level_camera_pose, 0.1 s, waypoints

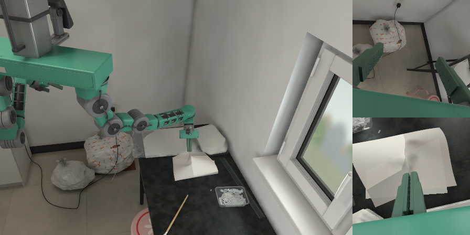R 169 1166 1228, 9 75 -65, -99 0 -13, 1. L -714 981 1556, 45 67 59, 89 -39 -24, 104. Base. Camera 1264, 4 59 80, 100 -8 0
R542791557509575435401500487001 L321745639545567559589461476104 B500500500

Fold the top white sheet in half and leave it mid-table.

R531793563509575435401499486000
